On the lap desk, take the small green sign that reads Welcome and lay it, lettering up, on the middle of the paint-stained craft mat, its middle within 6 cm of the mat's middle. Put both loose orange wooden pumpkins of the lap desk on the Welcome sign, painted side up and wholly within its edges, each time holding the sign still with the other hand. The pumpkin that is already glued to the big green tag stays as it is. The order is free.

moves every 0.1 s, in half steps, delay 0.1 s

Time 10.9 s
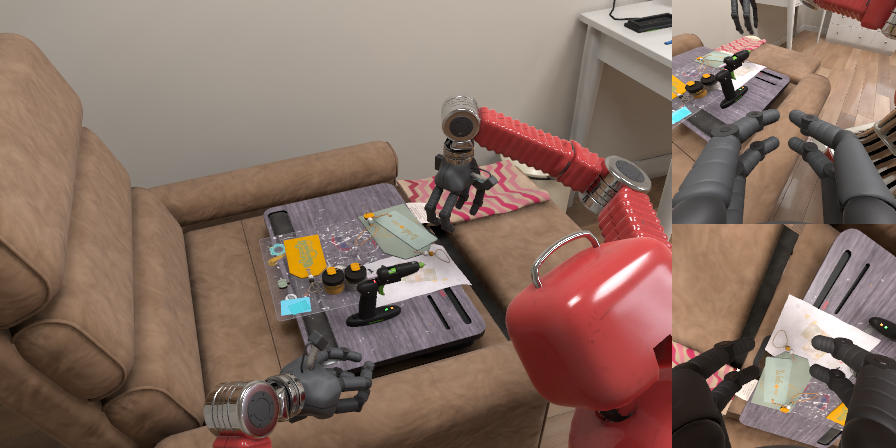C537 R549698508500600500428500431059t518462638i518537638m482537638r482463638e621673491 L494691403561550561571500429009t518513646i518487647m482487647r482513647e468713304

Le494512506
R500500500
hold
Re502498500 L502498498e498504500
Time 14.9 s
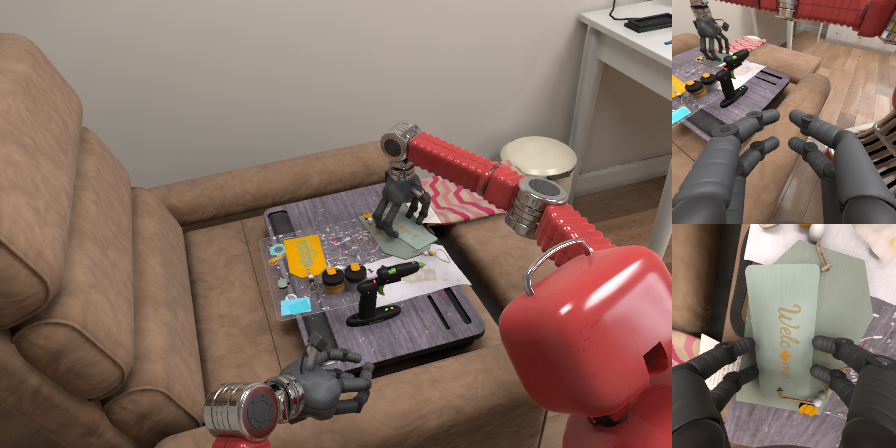C537 R524728544500600500420500440059t518463638i518537638m482538638r482462638e585680489 L494691403561550561571500429009t518513646i518487647m482487647r482513647e467715305

hold
Rt500502500i500497500m500497500r500502501
R502506500t500501505i500491499m500492499r500505503
Rm500491499
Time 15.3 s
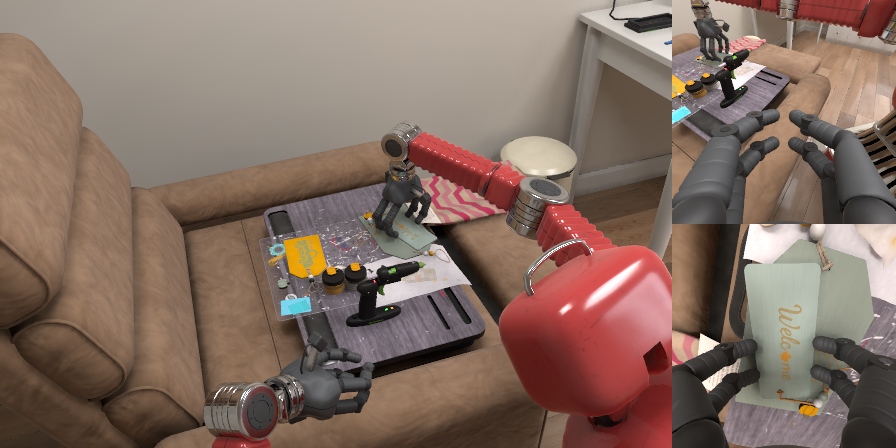C537 R524729544499600500420499440056t518466634i518537636m482537637r482465634e585681489 L494691403561550561571500429009t518513646i518487647m482487647r482513647e467715305

R502506500t500503501i500492498m500492498r500507499
Rt500504499m500494498
hold
hold
R502500500
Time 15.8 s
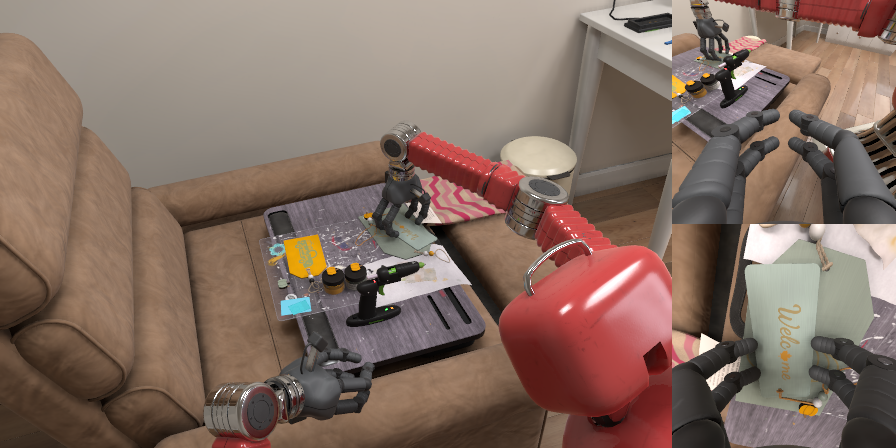C537 R524729544500600500420500440054t518466636i518536636m482536636r482465636e585680489 L494691403561550561571500429009t518513646i518487647m482487647r482513647e467715305

R502494500
R502486500
R502476500
R500468500r500507498e496480498
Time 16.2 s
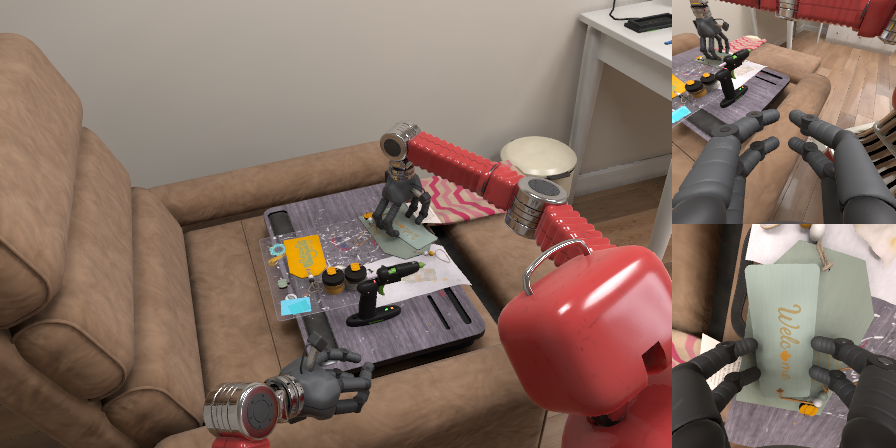C537 R525728544500600500420500440054t518466636i518536636m482536636r482465636e585680489 L494692403561550561571500429009t518513646i518487647m482487647r482513647e466715306

R500466498
R500476498m500494500
hold
hold
